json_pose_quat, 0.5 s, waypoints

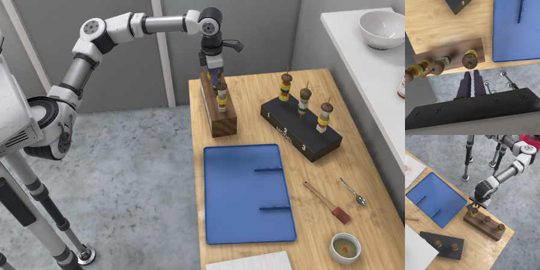R 799 -14 239, 2 -1 -100, -39 -92 0, 9. Base. Camera 277 -837 1044, 33 58 -74, 84 -54 -5
{"arm": {"position": [0.799, -0.014, 0.239], "rotation": [0.002, 0.980, -0.201, 0.012], "gripper": 0.009}, "base": [0.000, 0.000, 0.000]}

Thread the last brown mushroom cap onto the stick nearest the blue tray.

{"arm": {"position": [0.749, 0.031, 0.246], "rotation": [0.034, 0.965, -0.197, 0.168], "gripper": 0.049}}
